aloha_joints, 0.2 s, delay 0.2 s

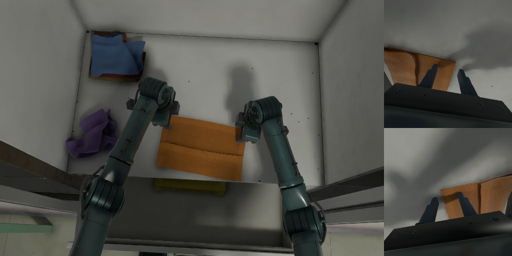R joints 41 9 -27 64 34 -96 119, 547 -139 802, -2 17 -99, -99 14 4, 48. L joints 52 0 -30 44 33 -91 103, 578 87 805, -5 -16 -99, 99 -13 -3, 49. Torso joints 425. Base. Camera 237 15 1916, 27 0 -96, 5 -100 1
[0.902, -0.003, -0.528, 0.767, 0.568, -1.585, 1.804, 0.44, 0.721, 0.156, -0.478, 1.111, 0.588, -1.676, 2.085, 0.44, 0.425, 0.000, 0.000, 0.000]

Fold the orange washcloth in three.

[0.887, -0.004, -0.530, 0.759, 0.564, -1.567, 1.794, 0.32, 0.707, 0.153, -0.482, 1.104, 0.579, -1.658, 2.084, 0.32, 0.425, 0.000, 0.000, 0.000]
